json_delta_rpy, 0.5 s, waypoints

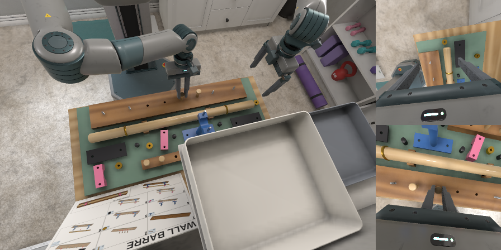R 499 159 79, 28 -1 -96, 1 -100 2, 22. L 548 469 191, 0 0 -100, 100 0 0, 128. Base. Camera 838 16 772, -27 18 -95, 25 96 11

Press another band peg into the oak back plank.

{"right": {"position": {"x": -0.2, "y": 0.4, "z": 2.4}, "rotation": {"roll": 0.2, "pitch": -0.4, "yaw": 0.0}, "grip": 0.30}, "left": {"position": {"x": -0.9, "y": -0.3, "z": 0.9}, "rotation": {"roll": 0.0, "pitch": -0.1, "yaw": 0.0}}, "base": {"forward": 0.0, "left": 0.2, "turn_left": 0.0}}
